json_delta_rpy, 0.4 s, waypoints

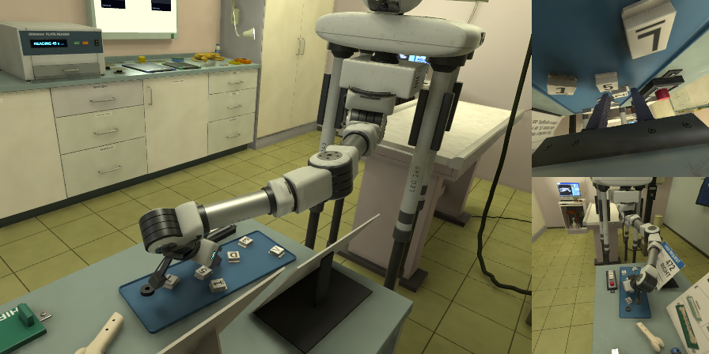R 751 -161 26, -70 -9 -71, 12 -99 1, 37. Camera 1306 279 552, -80 -44 -41, -52 85 8

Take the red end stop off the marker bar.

{"arm": {"position": {"x": -10.1, "y": -20.9, "z": 44.5}, "rotation": {"roll": 1.3, "pitch": -10.3, "yaw": -3.6}}}
